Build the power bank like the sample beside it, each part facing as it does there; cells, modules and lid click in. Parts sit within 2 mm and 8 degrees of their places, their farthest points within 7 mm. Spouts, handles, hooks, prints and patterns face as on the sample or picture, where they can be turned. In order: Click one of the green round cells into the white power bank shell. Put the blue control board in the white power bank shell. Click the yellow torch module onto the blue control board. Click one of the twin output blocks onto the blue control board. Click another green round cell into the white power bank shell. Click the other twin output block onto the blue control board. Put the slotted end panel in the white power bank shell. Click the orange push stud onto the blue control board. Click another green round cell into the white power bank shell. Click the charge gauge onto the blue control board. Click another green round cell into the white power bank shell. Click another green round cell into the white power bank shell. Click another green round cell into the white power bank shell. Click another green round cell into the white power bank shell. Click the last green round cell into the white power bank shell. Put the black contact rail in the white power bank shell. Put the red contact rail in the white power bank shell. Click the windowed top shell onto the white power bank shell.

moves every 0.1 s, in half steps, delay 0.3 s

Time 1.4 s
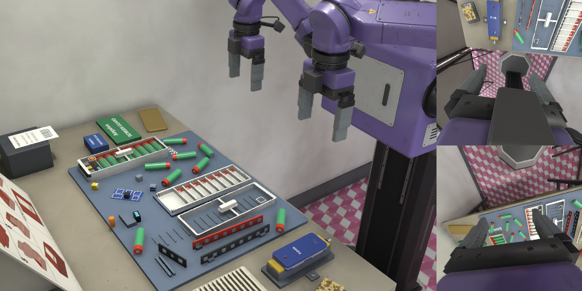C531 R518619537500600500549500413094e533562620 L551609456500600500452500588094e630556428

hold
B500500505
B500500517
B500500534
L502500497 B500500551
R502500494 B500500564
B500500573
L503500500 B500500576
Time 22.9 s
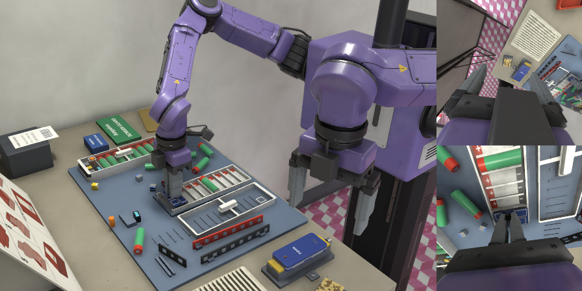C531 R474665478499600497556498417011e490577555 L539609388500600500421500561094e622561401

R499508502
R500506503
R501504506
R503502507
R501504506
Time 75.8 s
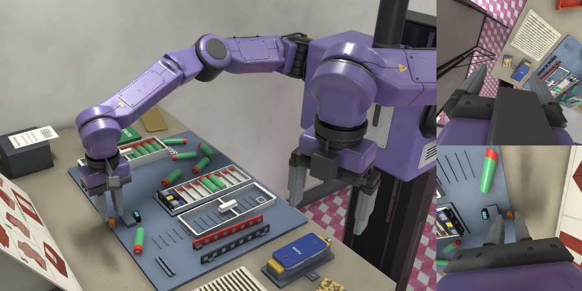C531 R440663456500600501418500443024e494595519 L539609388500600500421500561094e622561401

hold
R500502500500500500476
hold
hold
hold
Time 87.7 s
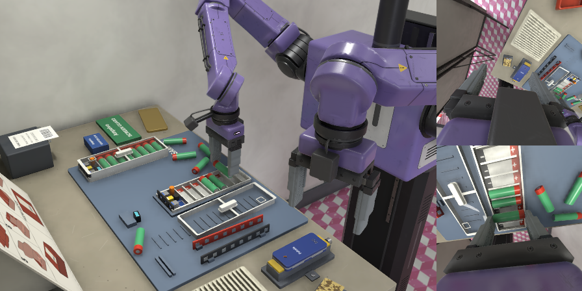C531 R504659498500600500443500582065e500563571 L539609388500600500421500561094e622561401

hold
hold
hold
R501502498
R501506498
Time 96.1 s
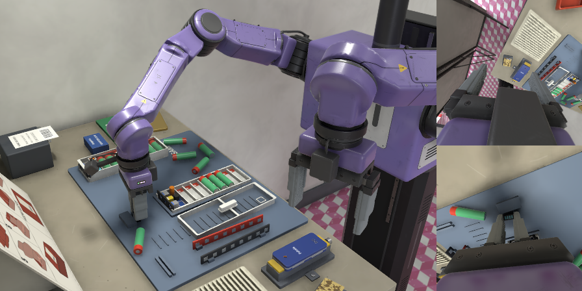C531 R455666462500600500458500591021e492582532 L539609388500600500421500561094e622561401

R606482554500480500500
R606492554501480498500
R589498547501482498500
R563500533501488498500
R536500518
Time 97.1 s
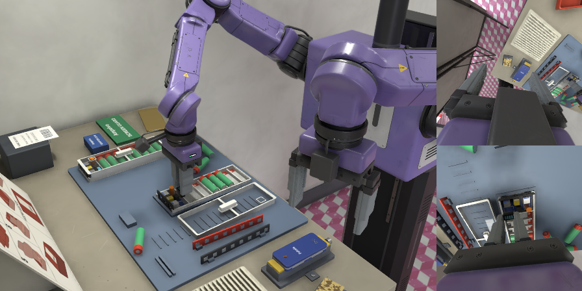C531 R480659475500600500444500583021e494569549 L539609388500600500421500561094e622561401

R500510500
hold
hold
hold
R500504500
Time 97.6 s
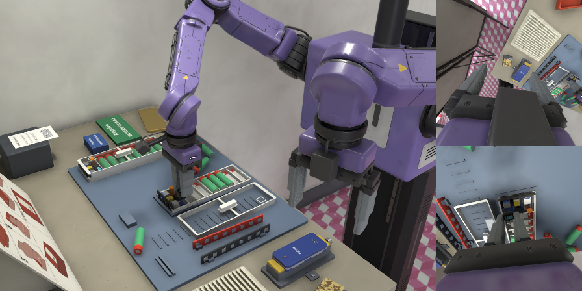C531 R479661475500600500444500583021e494569548 L539609388500600500421500561094e622561401

R500508500
R500512500
R500514500
R502516501
R502516501
R500516500
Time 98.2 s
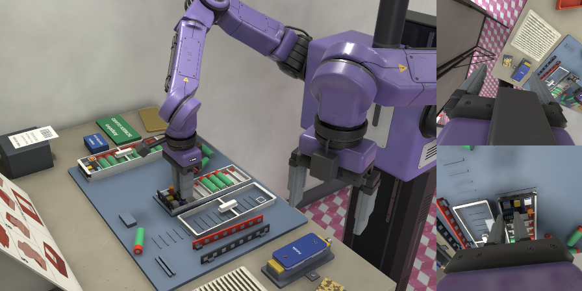C531 R479662474500600500444500583021e494570548 L539609388500600500421500561094e622561401

R500516500
R500514500
R500512500
R500508500
hold
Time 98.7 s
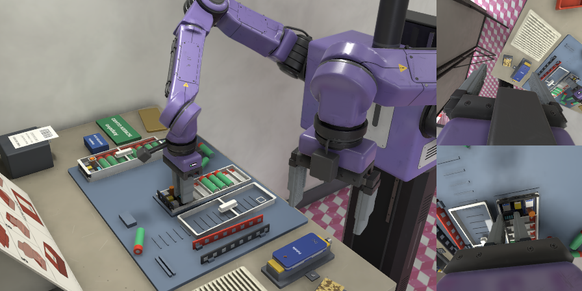C531 R480666474500600500444500583021e493571547 L539609388500600500421500561094e622561401

hold
hold
R499504502498500499510
R499498502498500499506
R499486502
R500474500
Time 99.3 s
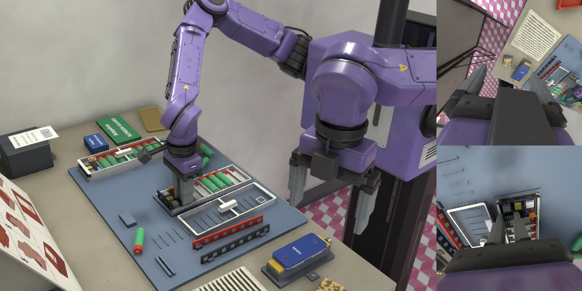C531 R480666474500600500444500583021e493572547 L539609388500600500421500561094e622561401

R498474499
R498484499500500500473
hold
R497502498
R498508499e501498491
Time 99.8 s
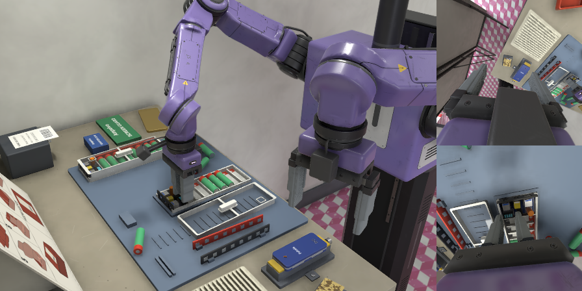C531 R479663475500600500444500583013e493571549 L539609388500600500421500561094e622561401

R500510500
R500512500
R500514500
R500520500
R499524502
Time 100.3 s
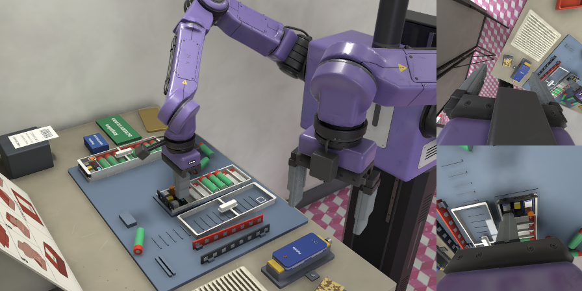C531 R479664474500600500444500583000e493570548 L539609388500600500421500561094e622561401

R499530502
R499538502
R499538502
R499536502
R499532502
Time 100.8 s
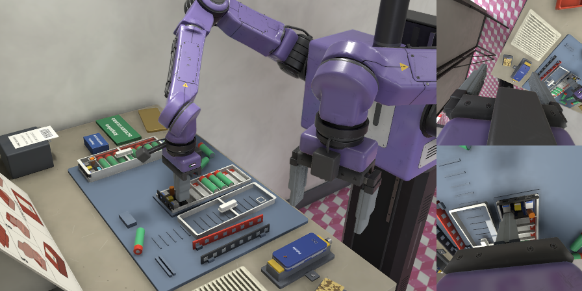C531 R479666474499600499444500583000e493571547 L539609388500600500421500561094e622561401

R499530502
R499528502
hold
hold
hold
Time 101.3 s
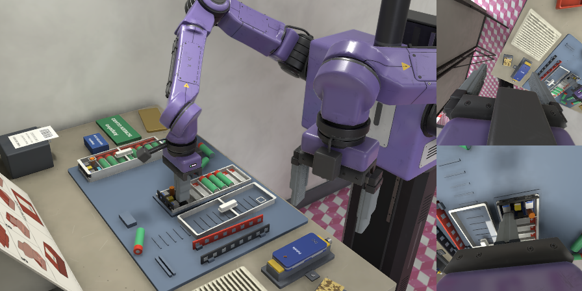C531 R479666474499600499444500583000e493571547 L540609388500600500421500561094e622561401

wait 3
R499512502
R499498502502500497500
R497490498
R493486490501504498500
R479480468500514500500
R465476443500528500500
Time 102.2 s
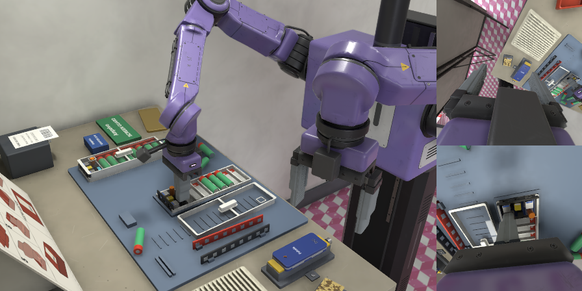C531 R479666474500600500444500583000e493571547 L539609388500600500421500561094e622561401

R445480412500542500500
R430488388500552500540
R422496378500558500540
R424500379499558502540
R437500399499550502540
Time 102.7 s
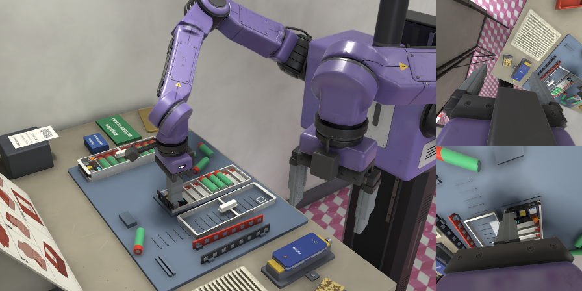C531 R474662467500600500455500589000e494572540 L539609388500600500421500561094e622561401

R451502423499538502532
R471500455499522502500
R485500477
R493502493499504502500
R497504498
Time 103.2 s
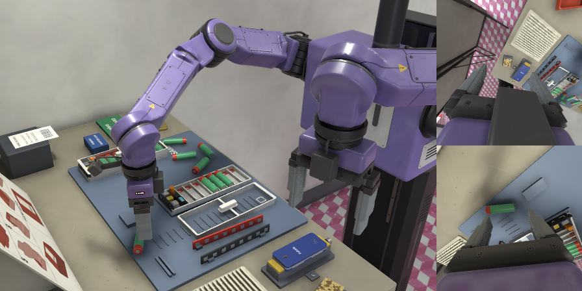C531 R460661444501600501490499600077e498587516 L539609388500600500421500561094e622561401

R498508499
R500510500
R500510500
hold
R500504500
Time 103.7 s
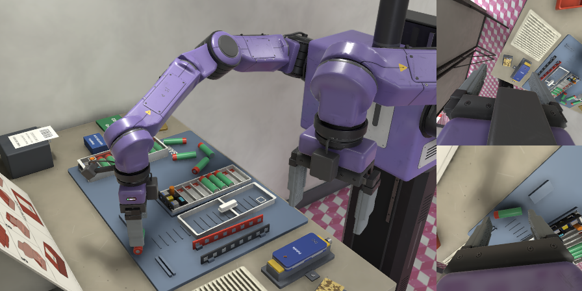C531 R458662441500600500495500600077e500591512 L539609388500600500421500561094e622561401

hold
hold
hold
R498504499
R500510497
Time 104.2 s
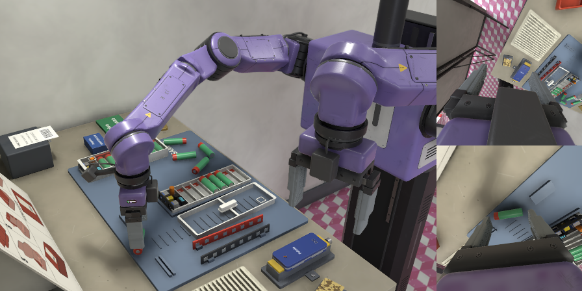C531 R458663441500600500495500600077e499592512 L539609388500600500421500561094e622561401

R500518497
R500522497
R498520499
R500512500
R500506500
R502502501500500500460
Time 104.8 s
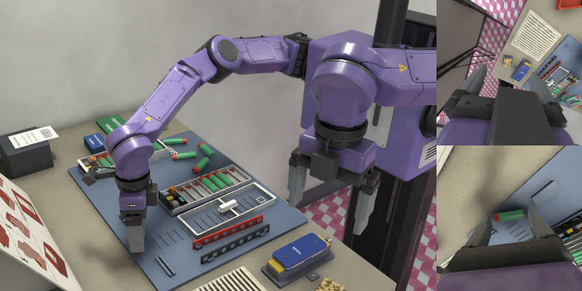C531 R458666441500600500495500600077e500594511 L539609388500600500421500561094e622561401

R500500500500500500460
R500500500500500500460
R500500500500500500490
R500500500500500500490
R500494500500500500490
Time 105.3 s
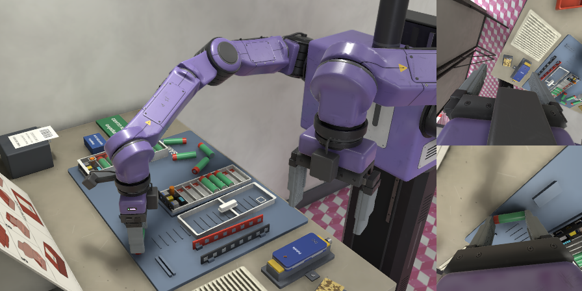C531 R458667441500600500495500600065e500594511 L539609388500600500421500561094e622561401

R502488501
R502470504500492500500
R506456509500480500500
R510450517500456500500
R514456525500434500500
R518472533498416499500e489450543
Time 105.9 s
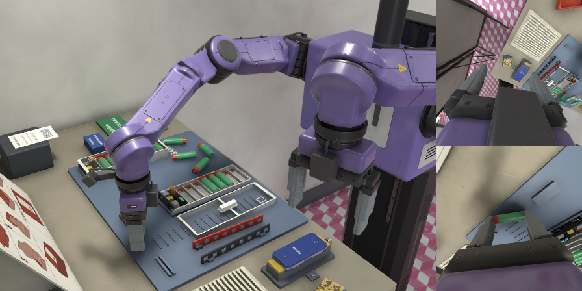C531 R458665441500600500493500600065e499593511 L539609388500600500421500561094e622561401

R520486537498406499500e486456547
R521496540500400500500e485466548
R521498540500398500500e483474547
R521498540501398498500
R521498540501400498500
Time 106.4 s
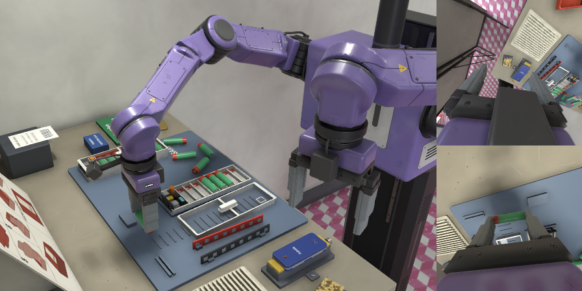C531 R461658446500600500445500584065e497584519 L539609388500600500421500561094e622561401

R523498541501400498500
R521500540500398500500
R521500540500398500500
R521500540500398500500
R523500541501400498500
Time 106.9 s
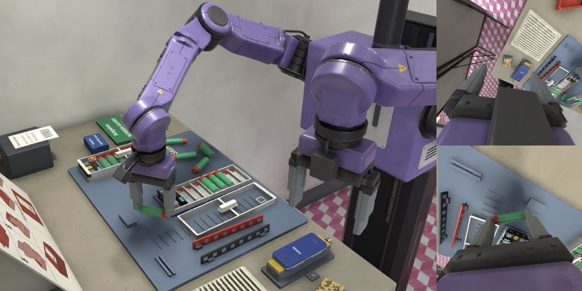C531 R466658456500600500402500519065e494578531 L539609388500600500421500561094e622561401

R522498538500398500500
R522498538500398500500
R522500538500398500500e496486539
R521500540501400498500
R523500541501400498500
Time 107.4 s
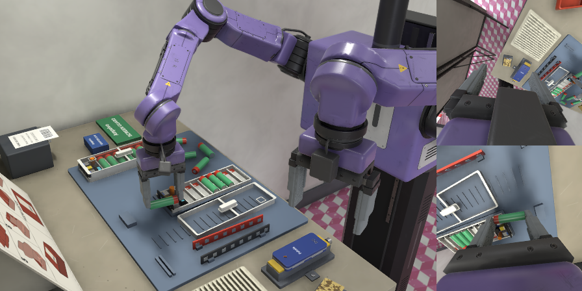C531 R470658463500600500411500455065e492577538 L539609388500600500421500561094e622561401

R523500541501398498500
R521498540500398500500
R521500540500398500500
R522498538500398500500
R522500538501400498500
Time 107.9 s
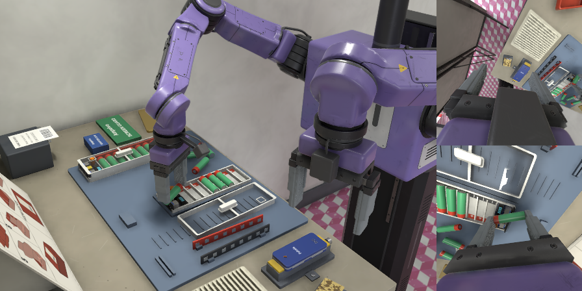C531 R475658472500600500470500405065e491574549 L539609388500600500421500561094e622561401

R520500537501404498500
R518500533500416500500
R513500527500432500500
R510500517500456500500
R506500509502476501500
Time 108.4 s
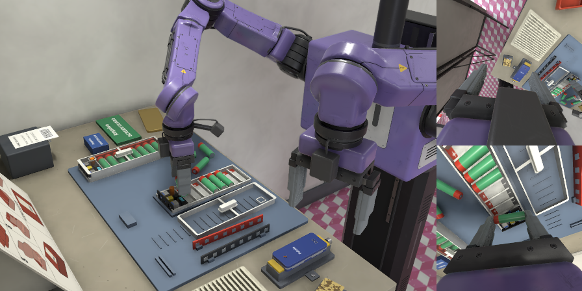C531 R478658479500600500533500406065e491574556 L539609388500600500421500561094e622561401

R502506504
R502512501
R500520500
R500524500
R500520500
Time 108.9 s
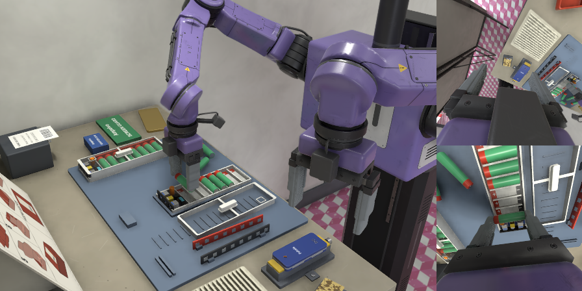C531 R480658482499600500556500417065e491574560 L539609388500600500421500561094e622561401

R500514500
R500506500
hold
hold
hold
